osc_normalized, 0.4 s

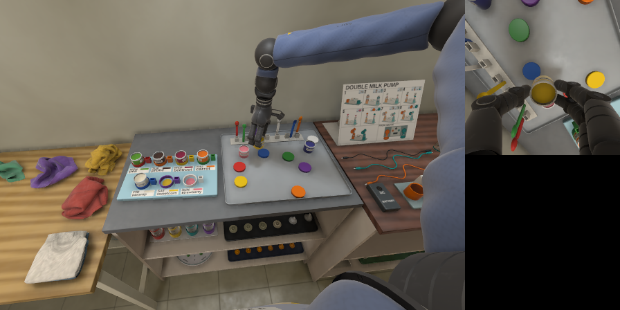R 749 -317 126, 0 -1 -100, -71 71 -1, 41, tips 0 -32 176, 15 31 178, -15 32 178. Base. Head -15 46. Camera 135 -28 720, 67 -18 -72, -26 -97 0

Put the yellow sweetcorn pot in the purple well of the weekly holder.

[-0.066, 0.596, 0.001, -0.005, -0.004, 0.208, 0.66, 0.000, 0.000, 0.000, 0.000, 0.000, 0.000, 0.000, 0.000, 0.000, 0.000, 0.000, 0.000, 0.000, 0.000]
